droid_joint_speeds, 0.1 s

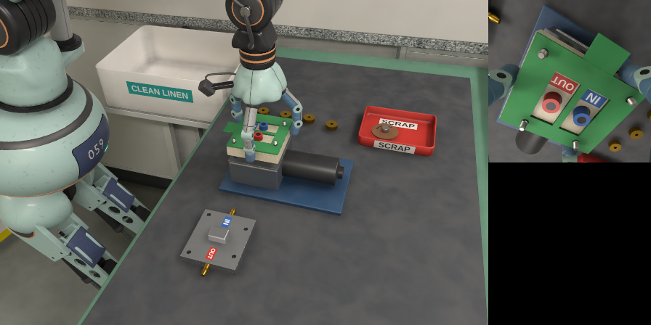R joints 5 23 108 1 40 -90, 450 -41 108, 0 0 -100, 11 99 0, 107, tips 0 -61 147, 53 31 147, -54 31 147. Torso joints 258. Base. Camera 595 -674 603, -21 73 -66, 97 23 -6

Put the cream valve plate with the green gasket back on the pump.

[0.00, 0.03, 0.01, 0.00, -0.04, 0.00, 0.35, 0.000, 0.000, 0.000, 0.000, 0.000, 0.000, 0.000, 0.000, 0.000, 0.000, 0.000, 0.000, 0.00]
